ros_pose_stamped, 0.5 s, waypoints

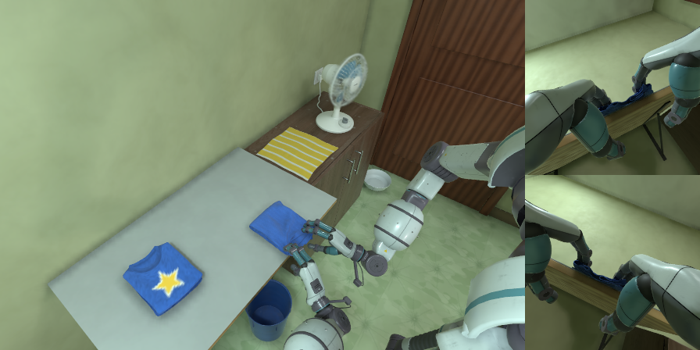R 505 -169 -25, 94 14 -32, 32 3 95, 76, tips 21 9 154, 29 106 154, 6 106 154. L 516 -57 -26, 86 -39 -33, -30 13 -95, 76, tips 21 -10 153, 30 -106 154, 6 -106 155. Camera 267 518 970, 40 -61 -69, -84 -54 0
right_pose: {position: {x: 0.5050, y: -0.1687, z: -0.0255}, orientation: {x: 0.537, y: 0.609, z: 0.446, w: 0.376}}
right_gripper: {position: 0.0763}
right_thumb: {thumb_x: 0.0213, thumb_y: 0.0095, thumb_z: 0.1537}
right_index: {index_x: 0.0295, index_y: 0.1060, index_z: 0.1541}
right_middle: {middle_x: 0.0062, middle_y: 0.1064, middle_z: 0.1543}
left_pose: {position: {x: 0.5159, y: -0.0568, z: -0.0264}, orientation: {x: -0.444, y: 0.682, z: -0.488, w: 0.314}}
left_gripper: {position: 0.0755}
left_thumb: {thumb_x: 0.0215, thumb_y: -0.0101, thumb_z: 0.1534}
left_index: {index_x: 0.0298, index_y: -0.1060, index_z: 0.1541}
left_middle: {middle_x: 0.0060, middle_y: -0.1060, middle_z: 0.1547}

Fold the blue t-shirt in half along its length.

right_pose: {position: {x: 0.4910, y: -0.1683, z: -0.0273}, orientation: {x: 0.527, y: 0.618, z: 0.450, w: 0.372}}
right_gripper: {position: 0.0736}
right_thumb: {thumb_x: 0.0214, thumb_y: 0.0094, thumb_z: 0.1537}
right_index: {index_x: 0.0295, index_y: 0.1040, index_z: 0.1551}
right_middle: {middle_x: 0.0065, middle_y: 0.1008, middle_z: 0.1536}
left_pose: {position: {x: 0.4987, y: -0.0549, z: -0.0285}, orientation: {x: -0.454, y: 0.676, z: -0.486, w: 0.319}}
left_gripper: {position: 0.0718}
left_thumb: {thumb_x: 0.0214, thumb_y: -0.0093, thumb_z: 0.1538}
left_index: {index_x: 0.0290, index_y: -0.1036, index_z: 0.1548}
left_middle: {middle_x: 0.0057, middle_y: -0.1013, middle_z: 0.1538}
